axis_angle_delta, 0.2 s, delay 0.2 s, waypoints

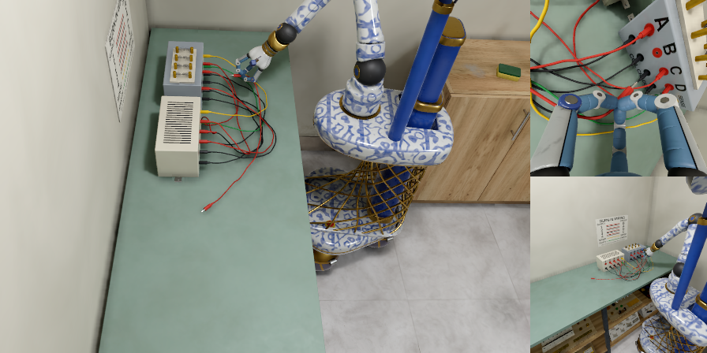R 524 -60 116, 61 7 -79, 49 -82 30, 1, tips 0 -9 133, 6 3 130, -7 6 134. Base. Camera 420 1536 1397, -1 -65 -76, -99 -7 7

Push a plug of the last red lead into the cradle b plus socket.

position: 0.0 0.0 0.0; rotation: -0.08 0.44 0.89 0.3; gripper: 0.0; thumb: 0.0 0.5 -0.4; index: -0.3 -0.1 -0.2; middle: 0.6 -0.6 -0.6
base: 0.1 -0.7 0.0
